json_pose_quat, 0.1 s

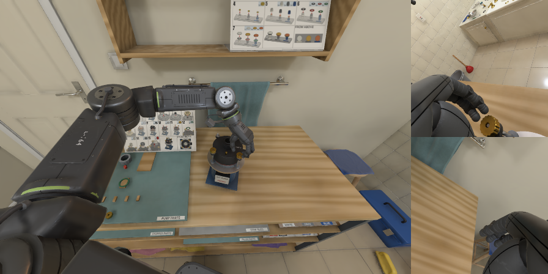R 419 -384 383, 0 0 -100, 100 0 0, 81, tips 13 -10 103, 18 89 104, 3 90 105, -11 90 102, -24 88 86. L 491 12 240, 0 1 -100, 29 96 1, 28, tips 12 -19 104, 20 -60 105, 5 -60 105, -8 -34 55, -18 -33 50. Base. Head 18 42. Camera 133 25 615, 71 23 -67, 31 -95 0
{"right": {"position": [0.419, -0.384, 0.383], "rotation": [0.001, -0.707, -0.707, 0.000], "gripper": 0.081, "thumb": [0.013, -0.010, 0.103], "index": [0.018, 0.089, 0.104], "middle": [0.003, 0.090, 0.105], "ring": [-0.011, 0.090, 0.102], "little": [-0.024, 0.088, 0.086]}, "left": {"position": [0.491, 0.012, 0.240], "rotation": [0.001, -0.149, -0.989, -0.003], "gripper": 0.028, "thumb": [0.012, -0.019, 0.104], "index": [0.020, -0.060, 0.105], "middle": [0.005, -0.060, 0.105], "ring": [-0.008, -0.034, 0.055], "little": [-0.018, -0.033, 0.050]}, "base": [0.000, 0.000, 0.000], "head": [0.313, 0.731]}

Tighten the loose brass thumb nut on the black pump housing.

{"right": {"position": [0.419, -0.385, 0.383]}, "left": {"position": [0.490, 0.013, 0.240], "rotation": [0.000, -0.044, -0.999, 0.000], "thumb": [0.013, -0.019, 0.105]}}
